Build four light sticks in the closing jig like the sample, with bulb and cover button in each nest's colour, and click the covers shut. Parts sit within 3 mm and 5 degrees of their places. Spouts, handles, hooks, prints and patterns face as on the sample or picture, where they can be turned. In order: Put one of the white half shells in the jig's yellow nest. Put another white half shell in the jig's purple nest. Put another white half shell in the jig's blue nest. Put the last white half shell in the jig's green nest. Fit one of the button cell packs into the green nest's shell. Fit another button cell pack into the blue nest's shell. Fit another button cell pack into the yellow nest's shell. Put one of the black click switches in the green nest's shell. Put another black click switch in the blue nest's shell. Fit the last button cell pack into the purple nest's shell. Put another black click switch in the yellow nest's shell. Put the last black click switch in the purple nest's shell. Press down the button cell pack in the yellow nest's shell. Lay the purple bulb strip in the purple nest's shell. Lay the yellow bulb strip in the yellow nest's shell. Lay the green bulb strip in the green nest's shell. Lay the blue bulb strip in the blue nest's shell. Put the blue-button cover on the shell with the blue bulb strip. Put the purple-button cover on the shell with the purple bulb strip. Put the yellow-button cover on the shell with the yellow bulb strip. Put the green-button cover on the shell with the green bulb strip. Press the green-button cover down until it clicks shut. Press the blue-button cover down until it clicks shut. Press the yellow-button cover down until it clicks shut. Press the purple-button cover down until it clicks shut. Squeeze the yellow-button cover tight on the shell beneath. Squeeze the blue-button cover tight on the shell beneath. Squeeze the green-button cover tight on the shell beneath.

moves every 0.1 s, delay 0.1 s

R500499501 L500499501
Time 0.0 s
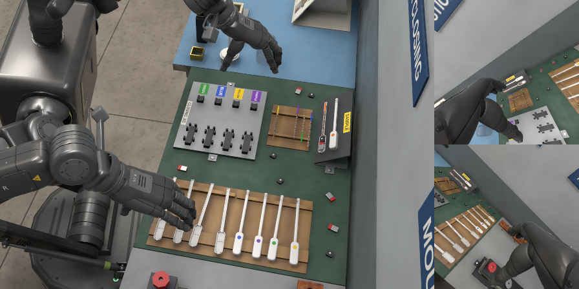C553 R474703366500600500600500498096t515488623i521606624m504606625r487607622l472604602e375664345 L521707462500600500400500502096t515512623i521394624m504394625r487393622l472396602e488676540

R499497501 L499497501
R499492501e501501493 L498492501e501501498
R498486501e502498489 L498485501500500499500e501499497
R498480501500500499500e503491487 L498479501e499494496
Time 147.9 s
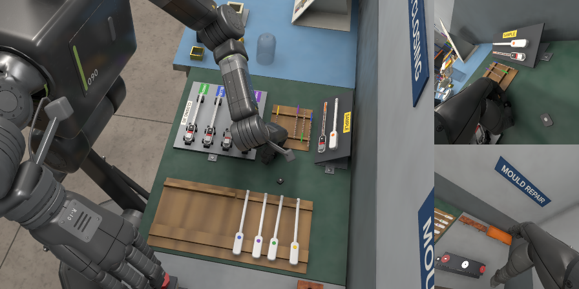C553 R469653320500600500593500464096t515488623i521606624m504606625r487607622l472604602e372627318 L539778450500600500439500421005t517468607i518439608m507457574r490459566l479461559e505714504

Lt500498500i501506500
Lt500500499i500502499
Lt501498497i501503497m500500497r500500497l500500498
Lt501497497l501500497
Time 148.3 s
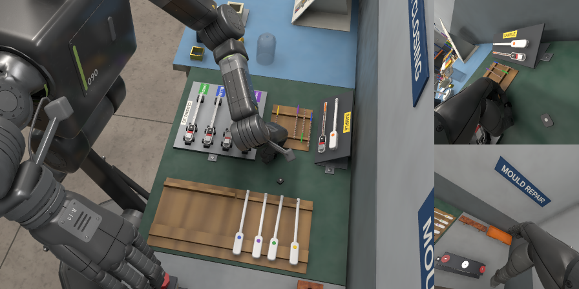C553 R469653320500600500593500464096t515488623i521606624m504606625r487607622l472604602e372627318 L539778450500600500439500421003t517468607i518443609m507457574r490459566l479461559e505714504

Lt501495498i501505498m500500497
Lm500500497r500500497l501499498
Lm500500497l500500498
Lm500500497r500500497l500500498
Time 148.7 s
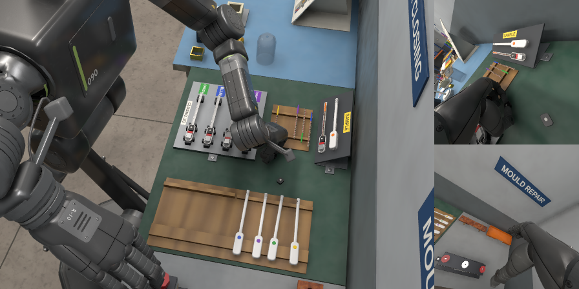C553 R469653320500600500593500464096t515488623i521606624m504606625r487607622l472604602e372627318 L539778450500600500439500421003t518467607i519442608m507456570r490459562l479460556e505714504

Lm500500497r500500497l500500498
hold
L500500501m500499498r499499498l500499498
L500497501
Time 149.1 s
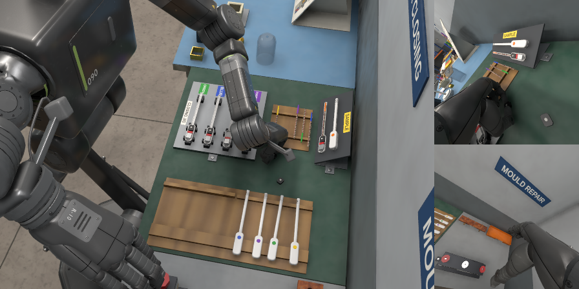C553 R469653320500600500593500464096t515488623i521606624m504606625r487607622l472604602e372627318 L539778450500600500439500421003t518467607i519442608m507456566r490460559l479460554e505714504

L499491501
L498482502499502501500m500500499r500499499l500499499
L490478507497510502500e504489523
L479479514495522505500e501482542
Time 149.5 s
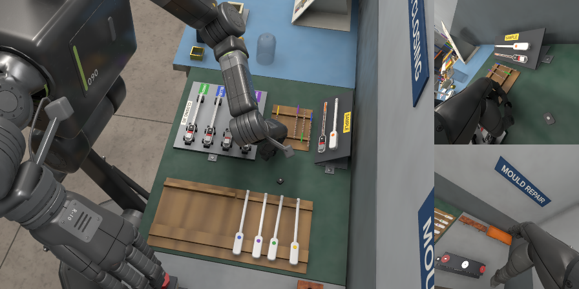C553 R469653320500600500593500464096t515488623i521606624m504606625r487607622l472604602e372627318 L538773450499600500437499422003t518467607i519442609m507455565r490458558l478459552e505713506

L466485520495534506500e496477555
L458492524496542506500e491473559
L455498523498545503500e489472555
L459501521500545498500e487473547
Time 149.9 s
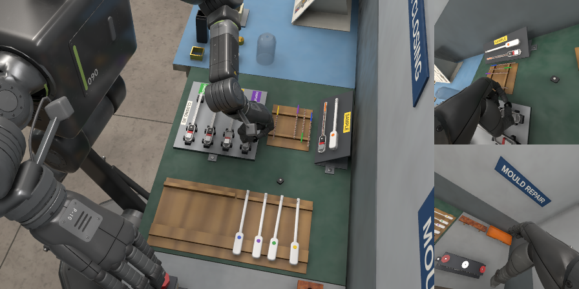C553 R469653320500600500593500464096t515488623i521606624m504606625r487607622l472604602e372627318 L524768458491600496409490460003t518467607i519442609m507456565r490458557l478458552e504705525

L467502516501540495500e487477536
L475504512500532493500e488481528
L484504507499522494500
L491504505499512496500
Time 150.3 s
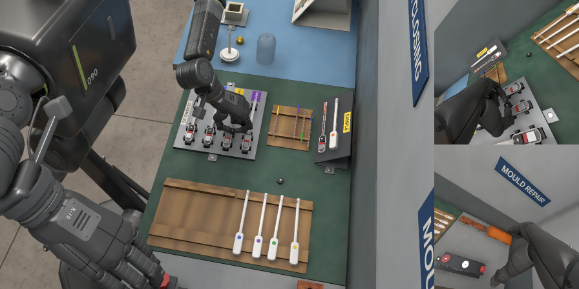C553 R469653320500600500593500464096t515488623i521606624m504606625r487607622l472604602e372627318 L512769464498600500401498510003t518467607i519442609m507456565r490458557l478458552e499696540

L497502502500506499500
hold
L502500500500500500500
hold
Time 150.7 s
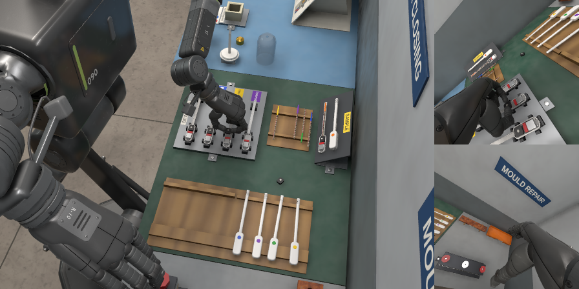C553 R469653320500600500593500464096t515488623i521606624m504606625r487607622l472604602e372627318 L510770465500600500402500518003t518467607i519442609m507456565r490458557l478458552e498694543

hold
L501501500499499500500
L501503500
L501504499498500501500
L501505499498500501500
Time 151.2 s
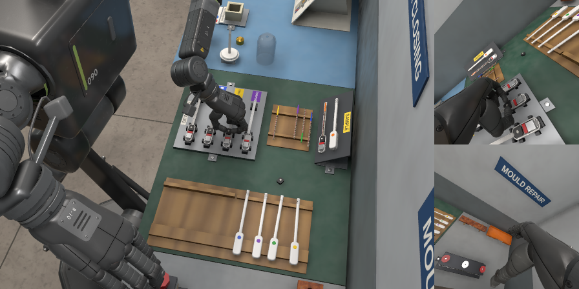C553 R469653320500600500593500464096t515488623i521606624m504606625r487607622l472604602e372627318 L510771465500600499402500517003t518467607i519442609m507456565r490458557l478458552e497694543

L502505500
L501504500t500497499i500504498
L501502500t500499499i500502499
Lt500501500i500499500
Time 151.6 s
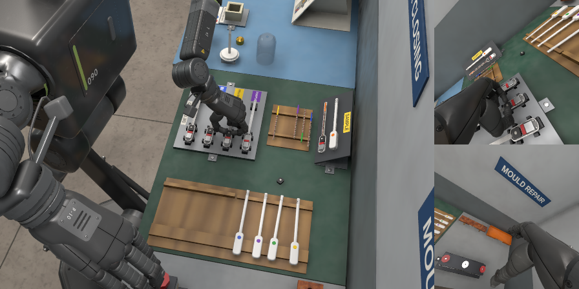C553 R469653320500600500593500464096t515488623i521606624m504606625r487607622l472604602e372627318 L510773465500600498402500517003t518467607i518442609m507456565r490458557l478458552e497694543

L501501500t500502500i500498500
Lt500503500i500497500
Lt500505500i500493499m500501503r500500502l500501502
Li499493500m500500506l500502503
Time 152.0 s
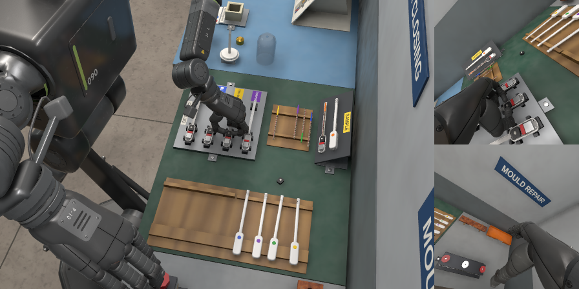C553 R469653320500600500593500464096t515488623i521606624m504606625r487607622l472604602e372627318 L510773465500600498402500517006t518469607i519441608m507456565r490458557l478458552e497695543

Lt500501500m500501507r500501506l500501502
L501498500i499499500m500500506l501502503
L501496500t500498500r500500504l501502503
L502492499500501500500r500500502
